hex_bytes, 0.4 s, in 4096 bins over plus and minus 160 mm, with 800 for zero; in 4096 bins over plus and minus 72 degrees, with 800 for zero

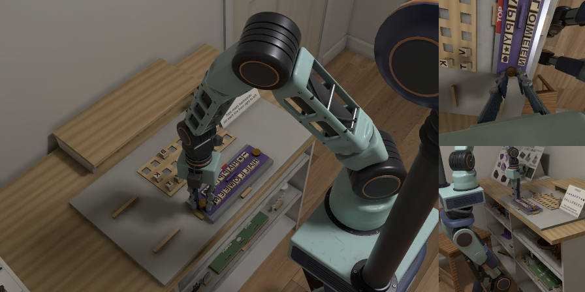R -65 1030 699, 0 100 0, 97 0 -26, 24. Base. Camera 1095, -1 76 66, 100 2 0

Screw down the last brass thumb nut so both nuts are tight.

7FD7E97F48027FFA2DE5F800800800
